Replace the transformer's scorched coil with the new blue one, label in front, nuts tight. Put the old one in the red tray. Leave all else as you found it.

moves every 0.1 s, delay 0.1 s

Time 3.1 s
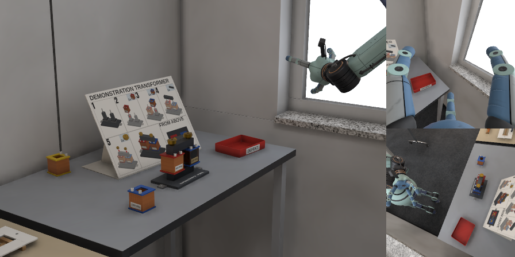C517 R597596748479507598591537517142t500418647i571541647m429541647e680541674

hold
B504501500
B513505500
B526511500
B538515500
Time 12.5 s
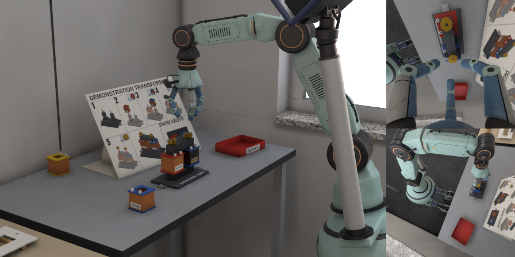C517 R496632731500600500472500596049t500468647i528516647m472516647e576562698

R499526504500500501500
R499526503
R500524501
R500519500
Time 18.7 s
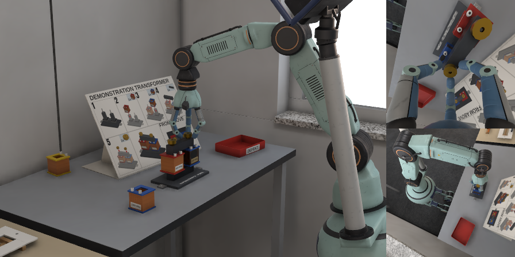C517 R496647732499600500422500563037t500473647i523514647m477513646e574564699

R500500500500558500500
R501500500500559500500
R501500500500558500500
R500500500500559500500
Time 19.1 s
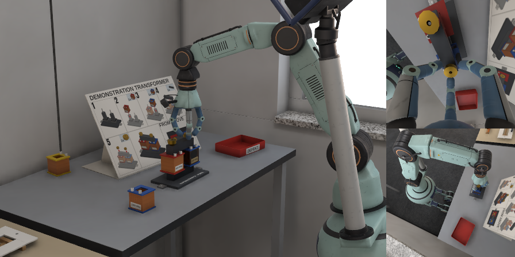C517 R496647732500600500499500600037t500473647i523514647m477513646e574564699

R500500500500559500500
R500500500500559500500
R500500500500559500500
R500500500500558500500
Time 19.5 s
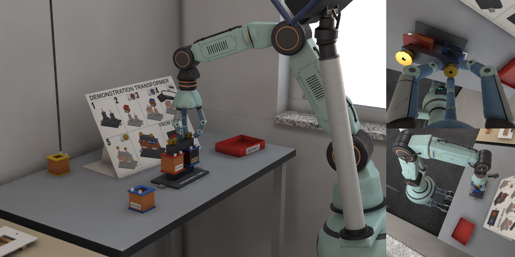C517 R496647732499600500577501563037t500473647i523514647m477513646e574564699

R500500500500556500500
R500500500500546500500
R500500500500534500500
R500500500500519500500
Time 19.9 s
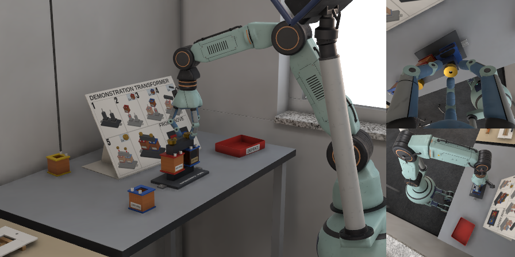C517 R496647732499600500599501487037t500473647i523514647m477513646e574564699

hold
R500500500500501499500
hold
hold
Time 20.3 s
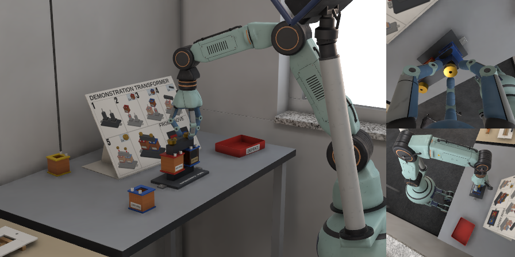C517 R496647732500600500598500481037t500473647i523514647m477513646e574564699

Rt500505500i496497500m504498500
hold
R500500500500499500500t500505500i496497500
R500500500500497500500t500505500i495497500m504498500
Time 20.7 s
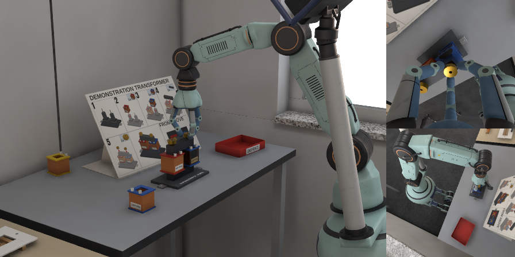C517 R496647732500600500598500482030t500478647i520511647m480512646e573564699

R500500500500486501500t500505500m504498500
R500500500500473501500t500500499i495498500m504498500
R500500500500458500500t500502499i498499499m501499499
R500500500500447500500t500505498i494495497m506497497
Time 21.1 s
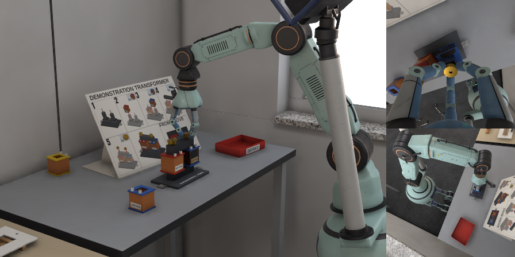C517 R496647732499600500599501511024t500480647i517511647m482510647e574564699

R499500500500442500500t500509496i491492494m509495495
R500500500500440500500t500510496i490490494m510495495
R500499500500441500500
R500499500500442500500t500508497
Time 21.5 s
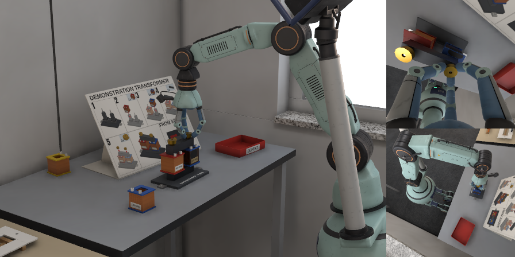C517 R496648733500600500546500589022t500481646i515511646m484510646e574564699

R500499500500441500500i491490494
R500499500500440500500
R500499500500440500500
R500499500500440500500
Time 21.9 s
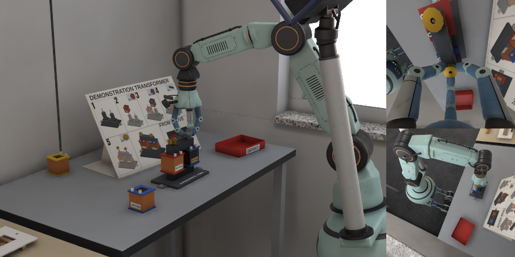C517 R496648733500600500470500595022t500481646i516511646m484510646e574564699

R500499500500441500500
R500499500500441500500
R500499500500441500500i491489494
R500499500500440500500
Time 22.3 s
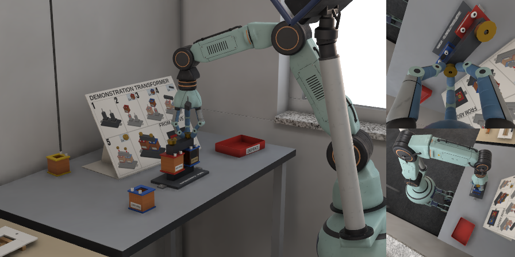C517 R496647733499600500403499526022t500481646i516510646m484510646e574564699

R500499500500440500500
R500499500500441500500
R500499500500441500500
R500499500500441500500
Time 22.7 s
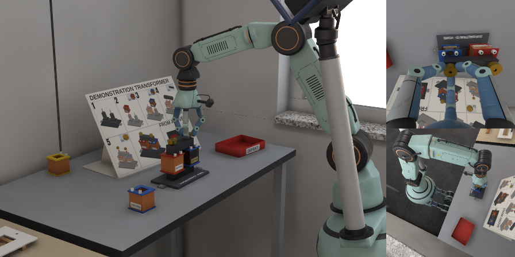C517 R496647733499600500414499449022t500481646i516510646m484510646e574564699

R500499500500442500500
R501499500500440500500
R500499500500441500500
R500499500500442500500t500509496i491489494m507495496
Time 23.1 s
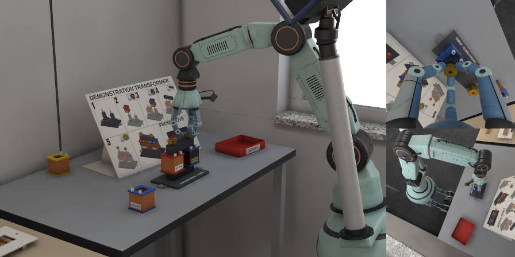C517 R496647732500600500486500401022t500481646i516510646m485510646e574564699

R500499500500441500500
R500499501500442500500
R500499501500453500500
R500499501500465501500
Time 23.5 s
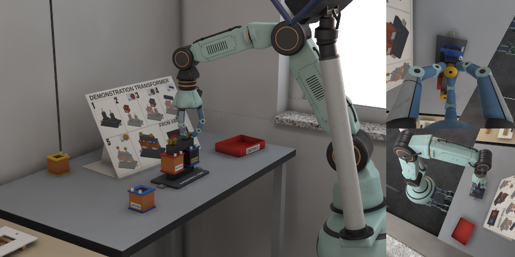C517 R496647732500600500566500425022t500481646i516510647m484510646e573564699

R500499500500481501500
R500499500500494500500
Rt500507497i492490495m505496498
Rt500506498i494492496m503497499
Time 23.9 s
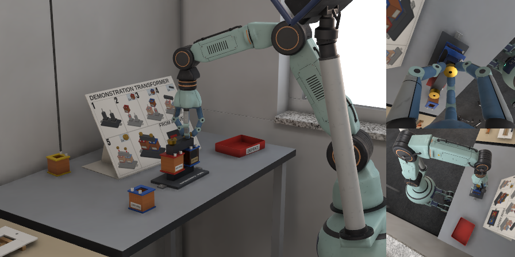C517 R496647732500600500582500443022t500481646i516510647m484510646e574564699

Rt500505498i495494497
R499500501500503500500t500502499i498498499m501499499
R499500501500507500500t500499500i501500500m500500499
R500500500500517500500t500497500i503501500m497501500
R500500500500529500500t500495500i504502500m496502500
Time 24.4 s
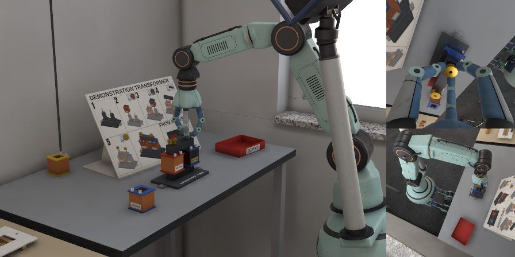C517 R496647733500600500579500439024t500480646i517511647m484511646e573564699

R500500500500542500500t500494500i505503500m494502500
R500500500500553500500t500496500m496501500
R500500500500558500500
R500500500500558500500
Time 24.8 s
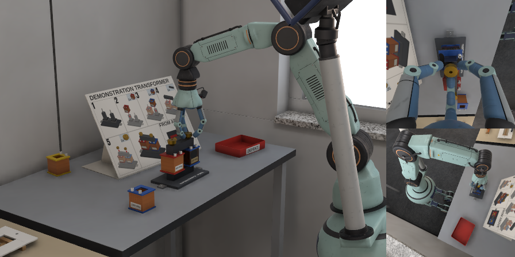C517 R496647733499600500530500405035t500474647i522513647m478513646e574564699

R500500500500559499500
R500500500500559499500
R500500500500558500500
R500500500500559500500
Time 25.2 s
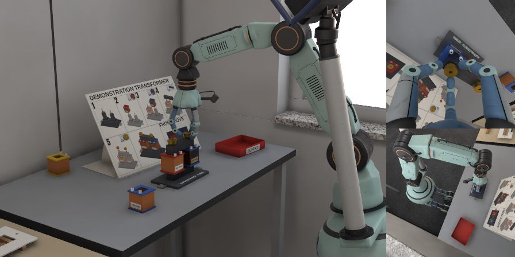C517 R496647733500600500446500416036t500474646i523513647m478513646e573564699

R500500500500559500500
R500500500500559500500
R500500500500559500500
R500500500500559500500
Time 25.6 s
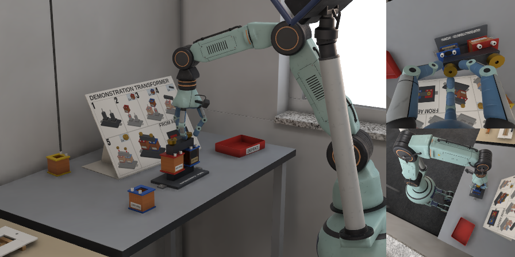C517 R496647733500600500401500489036t500474646i523513647m478513646e573564699

R500500500500558500500
R500500500500558500500
R500500500500559500500
R500500500500559500500
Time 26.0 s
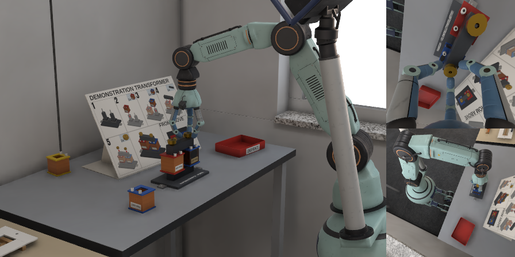C517 R496647733500600500438500578036t500474646i523513647m478513646e573564699

R500500500500558500500
R500500500500559500500
R500500500501558500500
R500500500501558500500
